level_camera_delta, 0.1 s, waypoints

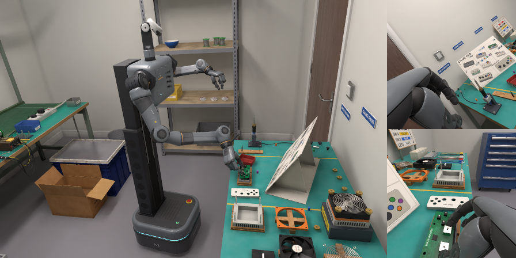R 187 859 1243, 55 82 -17, -37 5 -93, 25, tips 16 19 124, 26 76 125, 6 45 63, -14 43 57. L 140 581 1827, 28 90 -33, -72 42 55, 7, tips 16 -29 124, 25 -63 125, 6 -44 75, -13 -40 67. Base. Camera 910, -3 44 90, 100 8 0

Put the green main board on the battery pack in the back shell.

R499504499501498503486t503516497i499484497m500499501r500500500 L500500499500501501499t500499499i500501500m500500500r500500500 B500500500
